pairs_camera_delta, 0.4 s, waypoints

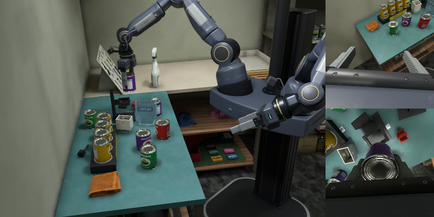R -171 -141 1551, 4 89 45, 34 -43 83, 67. L 238 51 964, -80 38 46, 42 -19 89, 110. Base. Camera 766, -4 -90 -44

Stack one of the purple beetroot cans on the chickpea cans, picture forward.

R: position x=-18 y=+29 z=-85 rotation rx=+1.2 ry=+24.0 rz=+11.9 grip=-10 | L: position x=+0 y=+0 z=+0 rotation rx=+0.0 ry=+0.0 rz=+0.1 | base forward=+0 left=+0 turn_left=+0.0
